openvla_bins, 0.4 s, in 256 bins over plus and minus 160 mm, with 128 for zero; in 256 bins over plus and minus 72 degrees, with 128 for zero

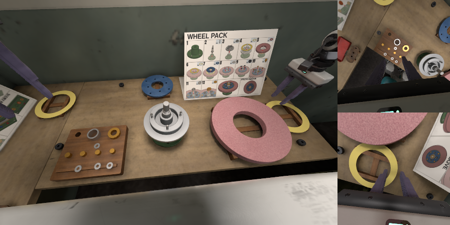R 529 -69 577, 0 59 81, -27 -78 57, 42. L -284 -24 240, 0 59 81, 65 -61 44, 56. Base. Head -5 54. Camera 480, 0 -59 -81

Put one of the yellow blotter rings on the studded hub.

127 139 142 128 127 129 83 128 128 128 128 128 128 112 128 128 128 128 128
